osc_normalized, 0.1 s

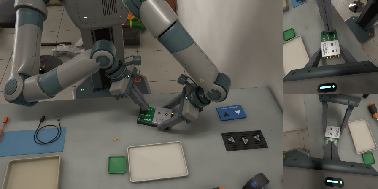R 577 85 64, 23 44 -87, 89 -46 0, 2. L 616 151 22, -27 -50 -82, -88 47 0, 75. Camera 1094 -46 781, -62 14 -77, 24 97 -1

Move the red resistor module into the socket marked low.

[-0.020, 0.010, -0.016, 0.000, 0.000, 0.000, 1.00, 0.000, 0.000, 0.000, 0.000, 0.000, 0.000, -0.01]
